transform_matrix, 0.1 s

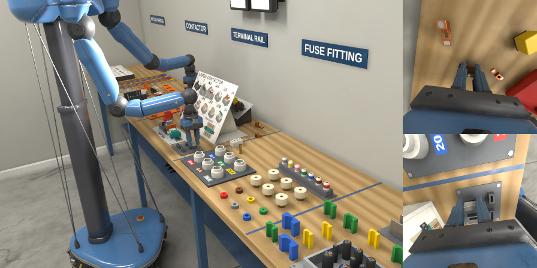R 491 -169 900, -1 1 -100, -88 -48 0, 29. L 424 640 899, 1 0 -100, -71 -70 0, 19. Base. Camera 679 -1817 1623, -8 92 -38, 100 5 -8
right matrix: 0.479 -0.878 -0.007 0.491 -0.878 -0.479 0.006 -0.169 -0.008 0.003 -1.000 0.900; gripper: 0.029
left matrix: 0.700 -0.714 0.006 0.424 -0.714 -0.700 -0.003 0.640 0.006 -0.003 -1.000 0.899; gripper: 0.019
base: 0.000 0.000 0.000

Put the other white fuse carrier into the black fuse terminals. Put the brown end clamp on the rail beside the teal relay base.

right matrix: 0.479 -0.878 -0.006 0.492 -0.878 -0.479 0.006 -0.168 -0.008 0.003 -1.000 0.902; gripper: 0.000
left matrix: 0.700 -0.714 0.006 0.424 -0.714 -0.700 -0.003 0.640 0.006 -0.003 -1.000 0.901; gripper: 0.000
